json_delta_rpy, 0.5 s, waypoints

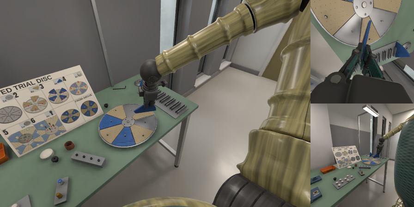R 610 -301 138, 31 -10 -95, 89 -31 32, 6. Base. Head -31 41. Camera 122 -44 612, 65 -39 -65, -52 -86 0

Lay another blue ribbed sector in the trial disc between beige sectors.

{"arm": {"position": {"x": -11.1, "y": 8.2, "z": -30.0}, "rotation": {"roll": -0.6, "pitch": -0.3, "yaw": 8.8}, "grip": 0.00}}
